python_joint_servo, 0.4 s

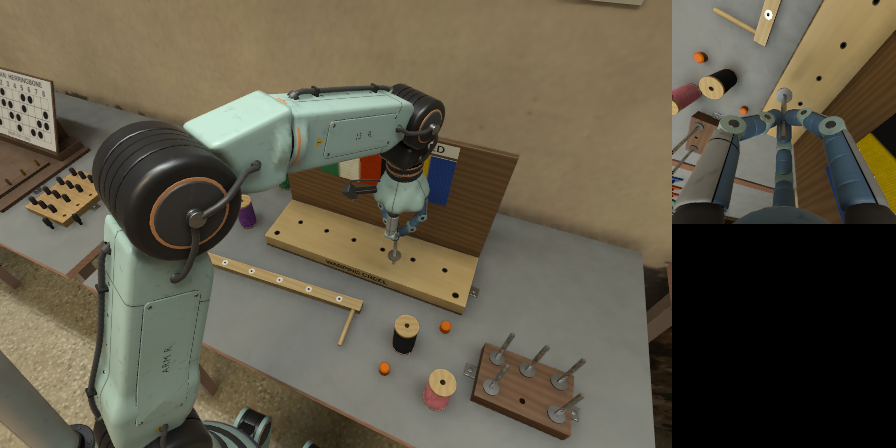R joints 23 11 88 4 71 -24, 435 -181 195, 0 -1 -100, 100 0 0, 3, tips 0 -10 145, 8 5 145, -8 5 145. Torso joints 192. Base. Camera -34 -297 753, 59 31 -75, 42 -90 -4
arm.servo_j([0.406, 0.190, 1.543, 0.068, 1.240, -0.419])
arm.gripper.move(0.003)
arm.move_thumb(0.000, -0.010, 0.145)
arm.move_index(0.008, 0.005, 0.145)
arm.move_middle(-0.008, 0.005, 0.145)
torso.move(0.192)
base.move(0.000, 0.000, 0.000)

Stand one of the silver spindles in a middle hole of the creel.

arm.servo_j([0.207, 0.239, 1.522, 0.039, 1.200, -0.216])
arm.gripper.move(0.000)
arm.move_thumb(0.000, -0.001, 0.141)
arm.move_index(-0.002, -0.001, 0.139)
arm.move_middle(0.002, -0.001, 0.139)
